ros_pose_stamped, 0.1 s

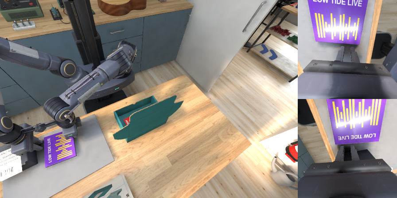R 429 -408 36, 1 7 -100, 100 -10 0, 20. L 444 -254 36, -1 -6 -100, -99 11 0, 20. Base. Camera 799 -123 714, -45 35 -82, 50 86 10
right_pose: {position: {x: 0.4292, y: -0.4084, z: 0.0359}, orientation: {x: -0.740, y: -0.671, z: -0.029, w: 0.023}}
right_gripper: {position: 0.0201}
left_pose: {position: {x: 0.4444, y: -0.2539, z: 0.0362}, orientation: {x: 0.668, y: -0.744, z: 0.022, w: 0.024}}
left_gripper: {position: 0.0197}
base: {forward: 0.0000, left: 0.0000, turn_left: 0.000}

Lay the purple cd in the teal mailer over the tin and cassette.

right_pose: {position: {x: 0.4296, y: -0.4057, z: 0.0238}, orientation: {x: -0.740, y: -0.671, z: -0.028, w: 0.022}}
left_pose: {position: {x: 0.4438, y: -0.2576, z: 0.0242}, orientation: {x: 0.667, y: -0.744, z: 0.022, w: 0.024}}
base: {forward: -0.0001, left: 0.0002, turn_left: 0.000}
